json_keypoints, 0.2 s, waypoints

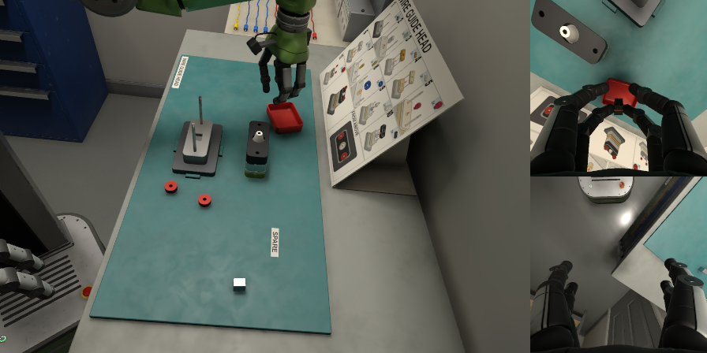R 522 93 190, 0 0 -100, 0 100 0, 126, tips 18 -74 147, 18 74 147, -18 74 147, -18 -74 147. L 321 680 120, -1 -2 -100, -99 11 1, 26, tips 18 21 147, 18 -21 147, -18 -13 148, -18 14 148. Base. Camera 774 241 580, -46 45 -77, 60 80 11
{"right": {"points": [522.5, 93.1, 310.4, 522.4, 20.0, 190.5, 522.4, 166.1, 190.3], "thumb": [18.4, -73.8, 146.7], "index": [18.4, 73.7, 146.7], "middle": [-18.4, 73.7, 146.7], "ring": [-18.4, -73.7, 146.7]}, "left": {"points": [321.5, 682.5, 239.8, 297.7, 682.8, 119.9, 343.6, 677.7, 119.7], "thumb": [18.5, 21.2, 146.8], "index": [18.4, -21.0, 146.6], "middle": [-18.4, -13.0, 147.8], "ring": [-18.4, 13.6, 148.0]}, "base": [0.0, 0.0, 0.000]}

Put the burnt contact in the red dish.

{"right": {"points": [522.4, 92.9, 310.4, 522.1, 19.7, 190.5, 522.1, 165.8, 190.4]}, "left": {"points": [319.6, 709.5, 213.4, 297.9, 715.7, 93.3, 341.6, 701.6, 93.4], "index": [18.4, -21.3, 146.7], "middle": [-18.4, -7.8, 146.1], "ring": [-18.4, 8.3, 146.3]}, "base": [-0.1, 0.1, 0.000]}
